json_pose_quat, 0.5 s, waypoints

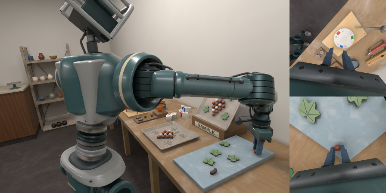R 494 -472 44, 1 0 -100, 87 50 1, 19. L 591 460 222, 1 -1 -100, 99 17 1, 30. Base. Camera -326 -569 528, 70 66 -27, 66 -75 -8
{"right": {"position": [0.494, -0.472, 0.044], "rotation": [0.003, 0.499, 0.866, 0.005], "gripper": 0.019}, "left": {"position": [0.591, 0.460, 0.222], "rotation": [0.005, 0.644, 0.765, 0.000], "gripper": 0.030}, "base": [0.000, 0.000, 0.000]}

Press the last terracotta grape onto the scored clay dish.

{"right": {"position": [0.490, -0.421, 0.084], "gripper": 0.016}}
